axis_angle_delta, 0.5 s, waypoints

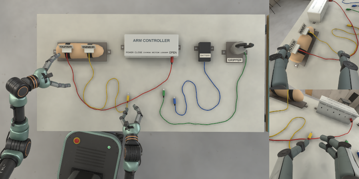R 494 -219 66, 79 20 -57, 42 -86 29, 27, tips 0 -22 145, 12 24 146, -12 21 146. L 616 134 169, 45 -52 -73, -85 -50 -17, 126, tips 0 75 145, 12 -74 147, -12 -74 147. Base. Camera 614 -224 1538, -1 0 -100, 20 -98 -1

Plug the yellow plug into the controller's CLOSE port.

right position: -1.0 1.1 -1.6; rotation: 0.06 0.13 0.99 0.4; gripper: 2.7; thumb: 0.0 -0.1 0.0; index: 0.0 -0.2 0.0; middle: 0.0 0.1 0.0
left position: 0.0 0.0 0.0
base: 0.0 0.0 0.0
